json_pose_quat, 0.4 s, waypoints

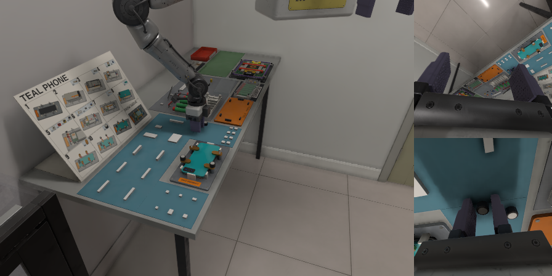R 67 -407 816, 0 0 -100, -83 56 0, 27. L 444 -66 1290, 0 0 -100, 0 -100 0, 94. Base. Camera 1007 -599 1413, -80 20 -56, 24 97 0
{"right": {"position": [0.067, -0.407, 0.816], "rotation": [0.001, -0.468, 0.884, 0.001], "gripper": 0.027}, "left": {"position": [0.444, -0.066, 1.290], "rotation": [0.000, 1.000, 0.000, 0.000], "gripper": 0.094}, "base": [0.000, 0.000, 0.000]}

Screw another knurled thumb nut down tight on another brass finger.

{"right": {"position": [0.067, -0.407, 0.817], "gripper": 0.012}}
